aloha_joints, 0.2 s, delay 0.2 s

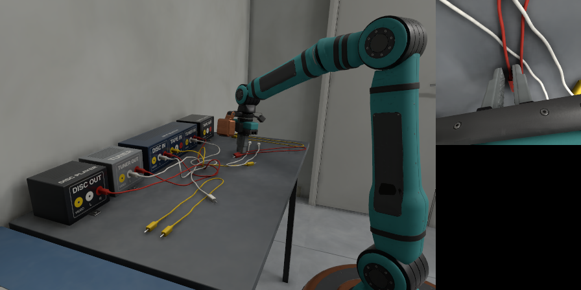R joints 40 5 109 9 67 -100, 552 -375 822, 8 12 -99, -84 55 0, 14. Camera 361 769 1198, 24 -93 -29, -97 -25 1
[0.702, 0.090, 1.900, 0.151, 1.168, -1.750, 0.12]

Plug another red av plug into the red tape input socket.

[0.701, 0.095, 1.909, 0.152, 1.153, -1.752, 0.12]
